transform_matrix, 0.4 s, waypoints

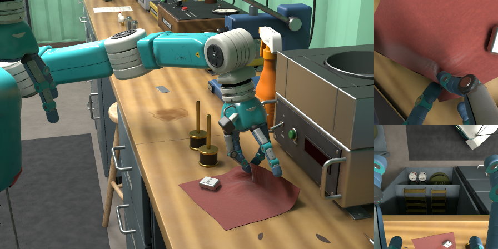R 455 -65 1086, 0 0 -100, 0 100 0, 126, tips 0 -73 123, 72 0 123, 0 72 123, -72 0 123. L 701 245 917, 25 -1 -97, -57 -81 -14, 0, tips 0 10 125, 88 0 113, 0 -1 118, -47 0 123. Camera 1034 -528 1345, -48 79 -38, 85 52 -1
right matrix: -1.000 -0.001 0.000 0.455 -0.001 1.000 0.001 -0.065 0.000 0.001 -1.000 1.086; gripper: 0.126; thumb: 0.000 -0.073 0.123; index: 0.072 0.000 0.123; middle: 0.000 0.072 0.123; ring: -0.072 0.000 0.123
left matrix: 0.783 -0.570 0.249 0.701 -0.587 -0.809 -0.006 0.245 0.205 -0.142 -0.968 0.917; gripper: 0.000; thumb: 0.000 0.010 0.125; index: 0.088 0.000 0.113; middle: 0.000 -0.001 0.118; ring: -0.047 0.000 0.123

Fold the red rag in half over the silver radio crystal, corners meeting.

left matrix: 0.815 -0.529 0.237 0.695 -0.551 -0.834 0.032 0.247 0.181 -0.156 -0.971 0.921; thumb: 0.000 0.004 0.122; index: 0.097 0.000 0.107; middle: 0.000 0.002 0.116; ring: -0.048 0.000 0.123
